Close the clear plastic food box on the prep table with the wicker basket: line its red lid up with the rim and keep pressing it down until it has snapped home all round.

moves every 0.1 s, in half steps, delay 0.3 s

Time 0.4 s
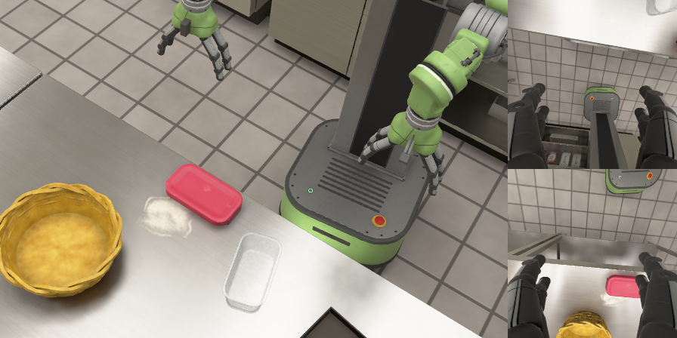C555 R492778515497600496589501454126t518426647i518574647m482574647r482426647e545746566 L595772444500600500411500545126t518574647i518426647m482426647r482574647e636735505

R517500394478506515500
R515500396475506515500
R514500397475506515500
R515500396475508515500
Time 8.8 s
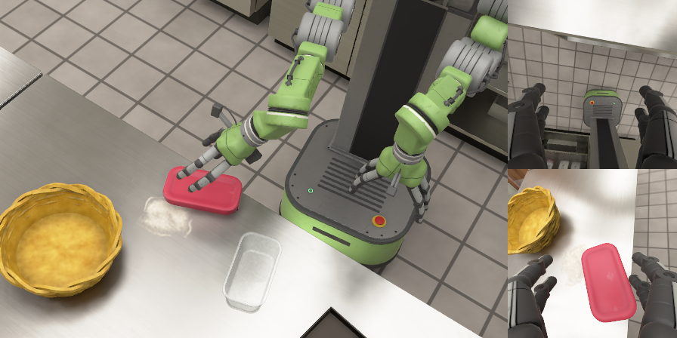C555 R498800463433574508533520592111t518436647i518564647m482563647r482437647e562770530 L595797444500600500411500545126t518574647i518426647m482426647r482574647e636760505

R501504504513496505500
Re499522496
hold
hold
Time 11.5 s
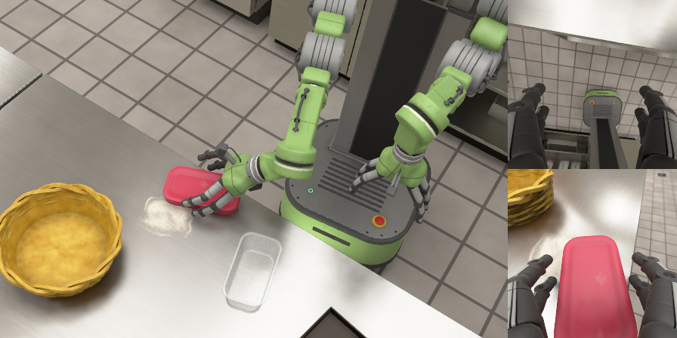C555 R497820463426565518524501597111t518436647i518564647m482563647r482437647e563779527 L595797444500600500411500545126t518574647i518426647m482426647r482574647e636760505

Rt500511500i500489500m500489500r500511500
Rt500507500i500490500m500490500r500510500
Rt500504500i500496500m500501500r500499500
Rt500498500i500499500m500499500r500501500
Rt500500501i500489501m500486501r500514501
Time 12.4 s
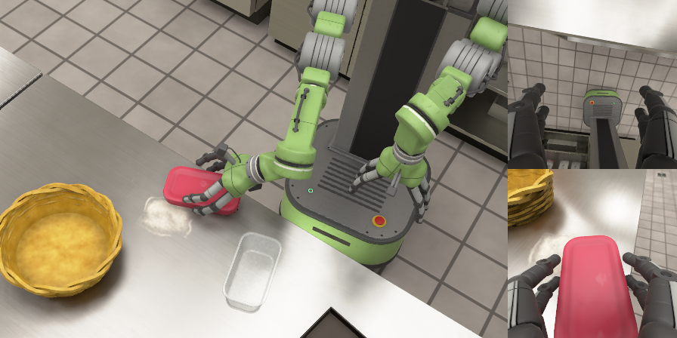C555 R497820463426565518524501597072t518451648i518540647m482554647r482446647e563779527 L595797444500600500411500545126t518574647i518426647m482426647r482574647e636760505

Rt500481501i500536506m500494500r500506500
Rr500507499
Rm500492499r500508499
Rt500495499m500490499r500510499
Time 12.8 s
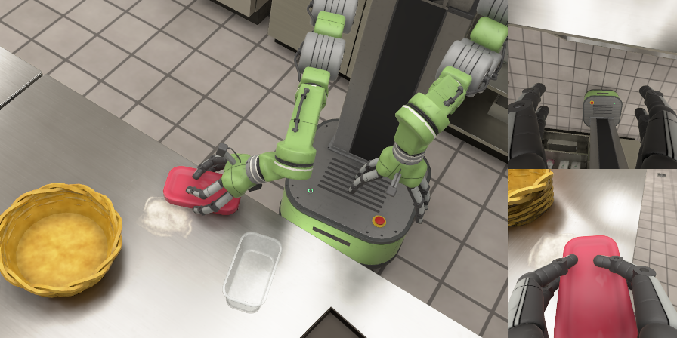C555 R497820463426565518524501597023t518471646i518511641m482554647r482446647e563779527 L595797444500600500411500545126t518574647i518426647m482426647r482574647e636760505

Rm500489499r500511500
Rm500488500r500512500
Rm500486501r500513501
Rm500485501r500514501
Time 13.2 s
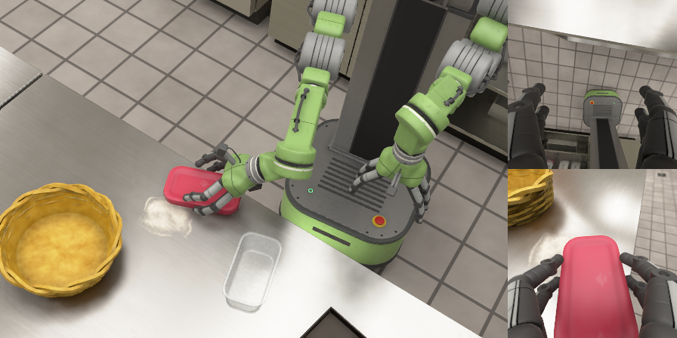C555 R497820463426565518524501597081t518452646i518548647m482555645r482446645e563779527 L595797444500600500411500545126t518574647i518426647m482426647r482574647e636760505

Rm500484501r500515501
Rm500483501r500517501
R503484503m500483501r500518501
R504462499m500482501r500519501
R507448493500494500500m500481500r500520500e504480496
R512448486503482500500m500479500r500521500e508498506
R515454484504470502500m500478500r500522500
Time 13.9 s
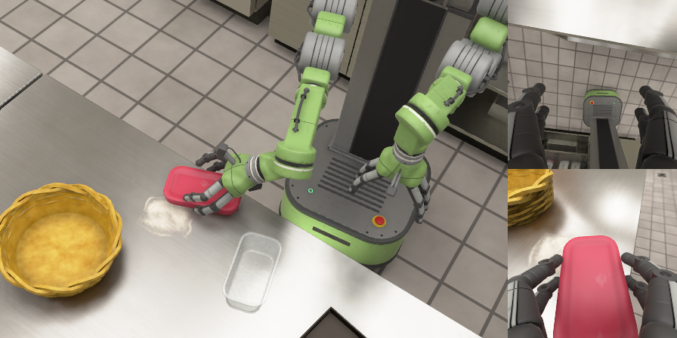C555 R497818463426564517523501597081t518452646i518548647m482554646r482446646e563777527 L595797444500600500411500545126t518574647i518426647m482426647r482574647e636760505

R516460479503466503500m500477500r500523500
R518466475501464501500m500476500r500524500
R521470470501464501500m500475500r500525499
R524472464503464503500m500474499r500526499
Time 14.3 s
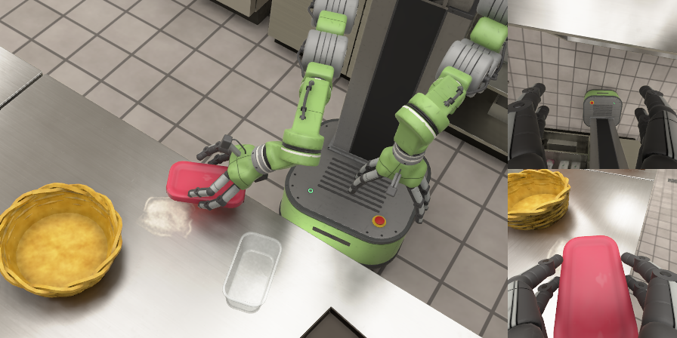C555 R500807458423564505505499600081t518452646i518548647m482554646r482446646e566779530 L595797444500600500411500545126t518574647i518426647m482426647r482574647e636760505

R526476460503464503500m500473499r500527499
R526478457501464501500r500528499
R527482456501464501500m500472499r500529499
R529486452500464503500m500471498r500530498
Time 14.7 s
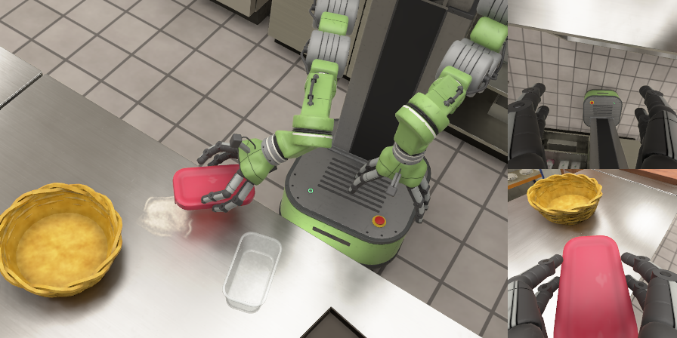C555 R505801450424563486479497598081t518451646i518548647m482554646r482446646e568781532 L595797444500600500411500545126t518574647i518426647m482426647r482574647e636760505

R530486450500464503500m500470498r500531498
R532488449500464503500m500469498r500532498
R530492447500462503500m500468498r500533497
R530496447500462503500m500467497
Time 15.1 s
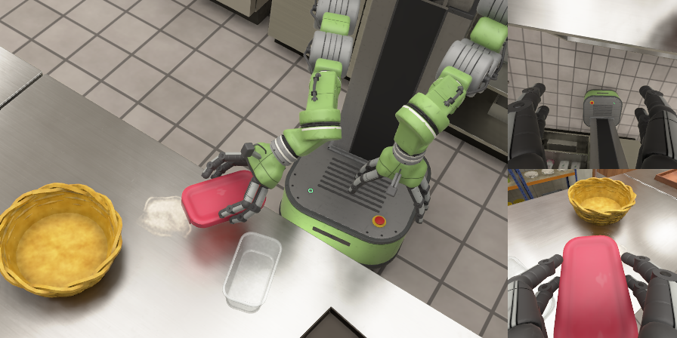C555 R511798438429562467455495589081t518451646i518548647m482554646r482446646e569781532 L595797444500600500411500545126t518574647i518426647m482426647r482574647e636760505

R530496447500464503500m500466497r500534497
R529498449500464503500m500465497r500535497
R529500452500462503500m500464496r500536496
R526502454500462503500m500463496r500537496
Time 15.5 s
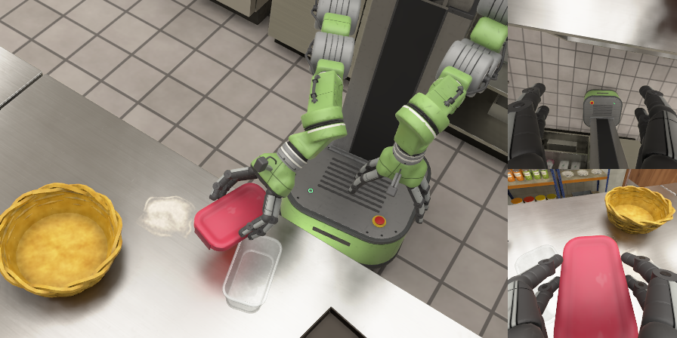C555 R518797426438561450433493574081t518451646i518548647m482554646r482446646e570781531 L595797444500600500411500545126t518574647i518426647m482426647r482574647e636760505

R521504458500464503500m500462496r500538496
R518506464499466501500r500539495
R517508471499466501500m500461495
R514510479499472501500m500460495r500540495
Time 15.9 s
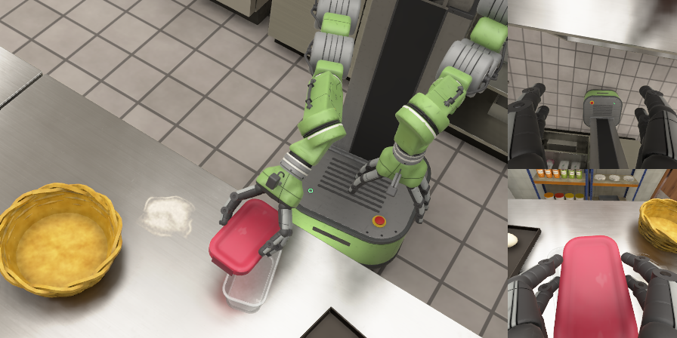C555 R523798416450560438418491557081t518451646i518548647m482554646r482446646e568779529 L595797444500600500411500545126t518574647i518426647m482426647r482574647e636760505

R508508485499480501500m500459494r500541494
R506506492500488500500m500458494r500542494
hold
Rm500457494r500543494
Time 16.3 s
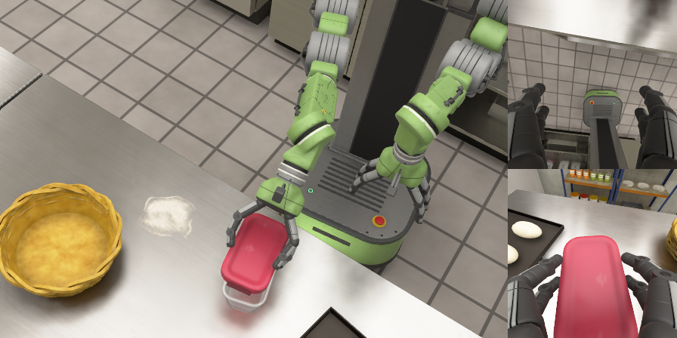C555 R527800410464559428408490538081t518451646i518548647m482554646r482446646e566779529 L595797444500600500411500545126t518574647i518426647m482426647r482574647e636760505

hold
Rm500456493r500544493
R500504503m500455493r500545493
R500514500
R499518499
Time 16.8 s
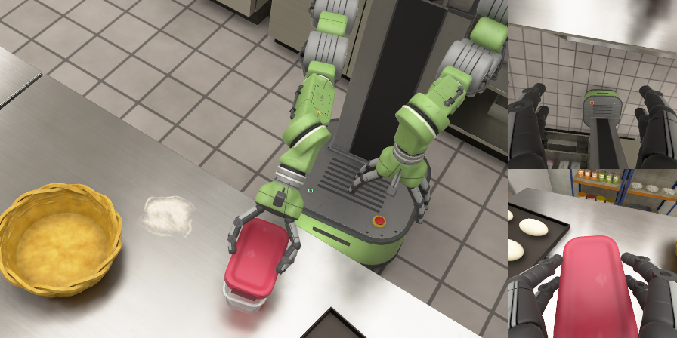C555 R527801409467559427407490535081t518451646i518548647m482553646r482446646e565779529 L595797444500600500411500545126t518574647i518426647m482426647r482574647e636760505

R499512496
R499506496
R499502496
R499506496504500499500
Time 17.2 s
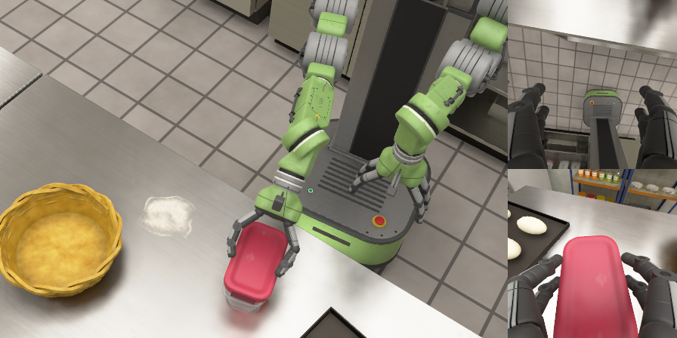C555 R527804407467559427407490535081t518451646i518548647m482553646r482446646e565779528 L595797444500600500411500545126t518574647i518426647m482426647r482574647e636760505

R499506499509500497500
R497510503509500497500
R494508505
R493504507501500499500
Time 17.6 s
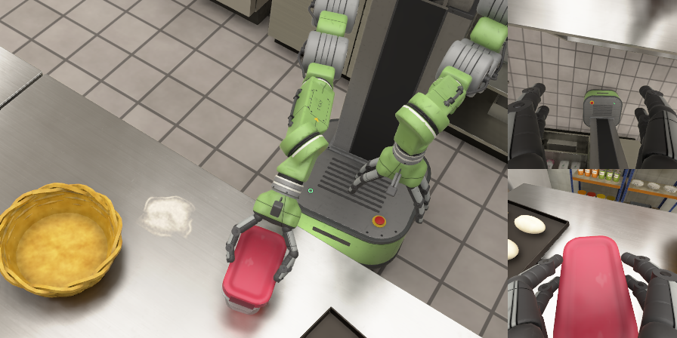C555 R526806406467563429407490534081t518451646i518548647m482553646r482446646e565775526 L595797444500600500411500545126t518574647i518426647m482426647r482574647e636760505

R491502508
R491502508499500496500
R493506507497500491500
R494508505496500487500
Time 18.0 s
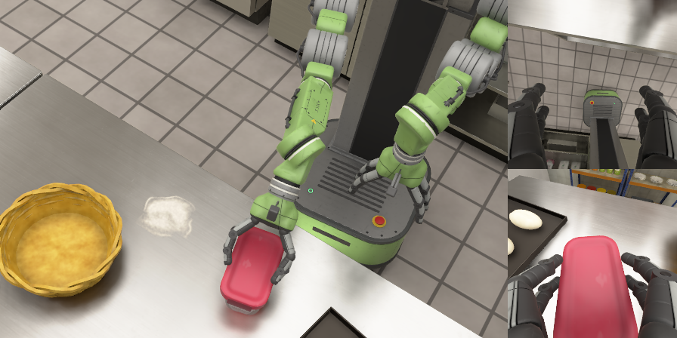C555 R525807406468564430407490534081t518451646i518548647m482553646r482446646e564774526 L595797444500600500411500545126t518574647i518426647m482426647r482574647e636760505

R497508506496500487500
R498506504496500490500
R500506506
R501504504
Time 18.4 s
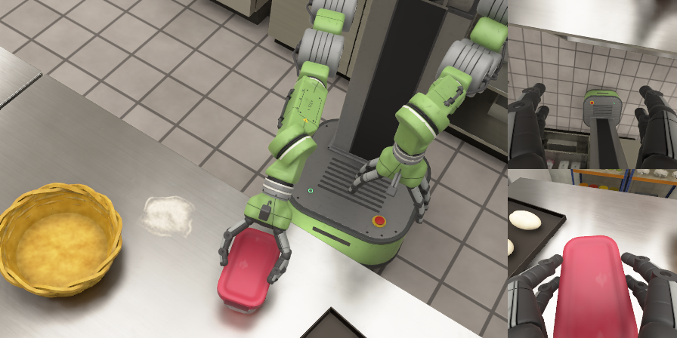C555 R523809407473565429406499535081t518451646i518548647m482553646r482446646e561775526 L595797444500600500411500545126t518574647i518426647m482426647r482574647e636760505

hold
hold
R501510504
R501516504
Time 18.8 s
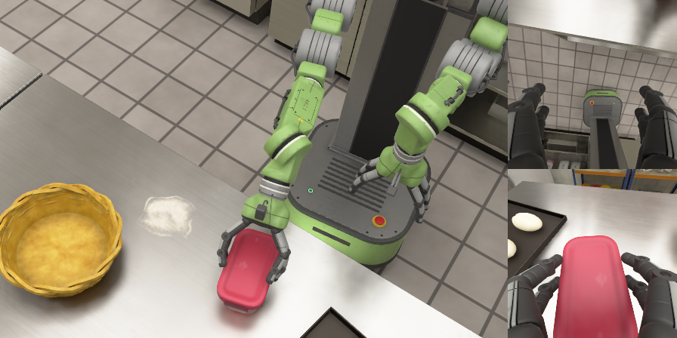C555 R523809407474564428406501534081t518451646i518548647m482553646r482446646e561776527 L595797444500600500411500545126t518574647i518426647m482426647r482574647e636760505

R501524504
R501530504
R501534504
R501538504
hold
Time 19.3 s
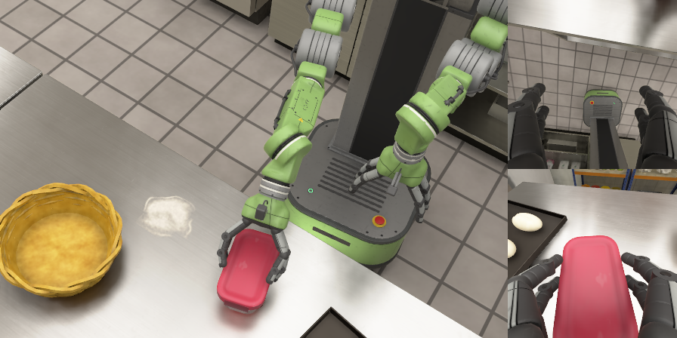C555 R523810407474564427406501534081t518451646i518548647m482553646r482446646e561776527 L596796444500600500411500545126t518574647i518426647m482426647r482574647e636760505

hold
R500536503
hold
R501536504
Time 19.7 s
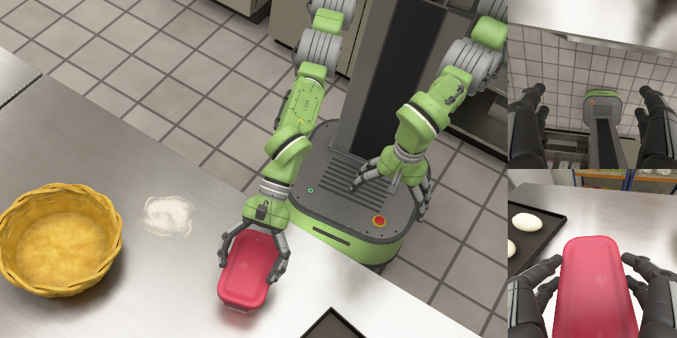C555 R523810407474563427406501534081t518451646i518548647m482553646r482446646e561777527 L596796444500600500411500545126t518574647i518426647m482426647r482574647e635760504

hold
hold
R501524504
R501512504
R500504503
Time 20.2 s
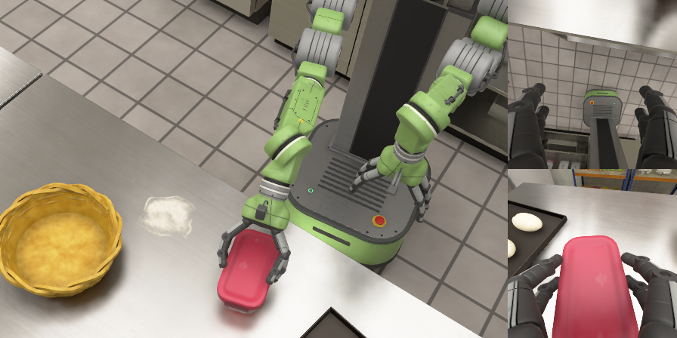C555 R523810407474563427406501534081t518451646i518548647m482553646r482446646e561776526 L596796444500600500411500545126t518574647i518426647m482426647r482574647e635760504

R501496504
R501492504
R501488504
hold
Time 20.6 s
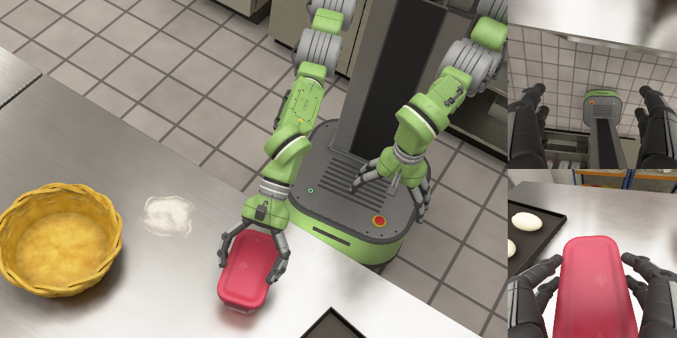C555 R523810407474565428406501534081t518451646i518548647m482553646r482446646e561776526 L595797444500600500411500545126t518574647i518426647m482426647r482574647e635760504

hold
hold
hold
hold
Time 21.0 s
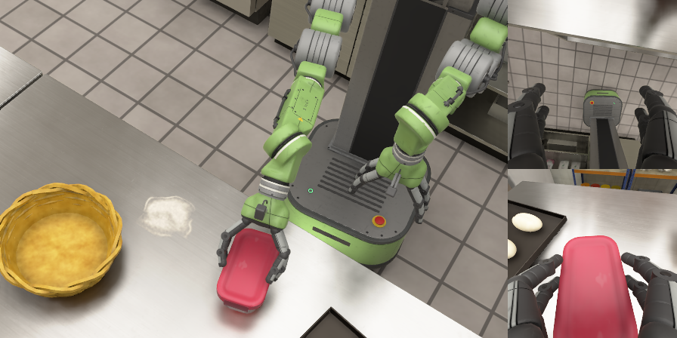C555 R523809407474565428406501534081t518451646i518548647m482553646r482446646e561775526 L595797444500600500411500545126t518574647i518426647m482426647r482574647e636760505

R501504504
R501510504
hold
R501502504
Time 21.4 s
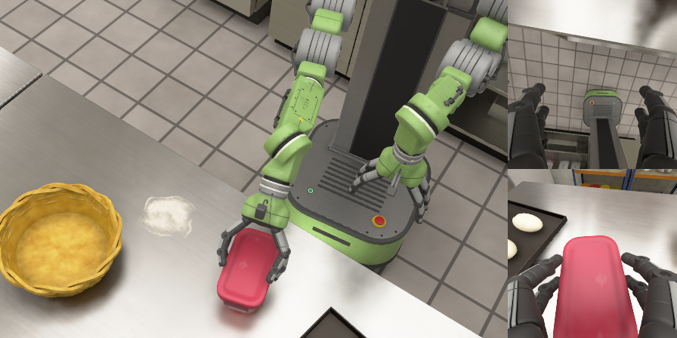C555 R523809407474565428406501534081t518451646i518548647m482553646r482446646e561775526 L595797444500600500411500545126t518574647i518426647m482426647r482574647e636760505

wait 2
R501500504t500492500i500508500m500462497r500538497
R501498504t500486500i500514500m500468500r500533500
Rt500486500i500518500m500475504r500526504
R503498503t500483500i500518500m500482508r500519508
